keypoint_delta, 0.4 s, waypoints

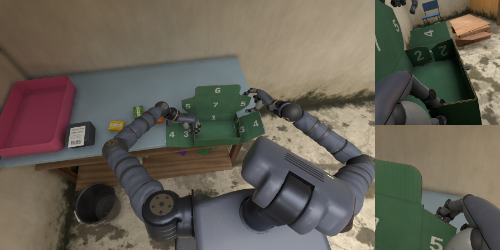R 270 786 605, -60 77 21, -6 -31 95, 62, tips 15 8 124, 23 85 126, 6 86 125, -10 40 66, -21 39 59. L 18 929 522, 30 89 -34, -94 22 -26, 0, tips 13 -40 123, 25 -51 126, 7 -54 125, -10 -43 56, -22 -41 51. Base. Camera 972, -2 85 52, 100 2 0

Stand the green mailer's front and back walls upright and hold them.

R500501502499499504500502496t500500500i500499499m500501500r500500500l500500500 L501493479493512538493513540t504484494i496512495m498510495r500501500l501501501 B500500500
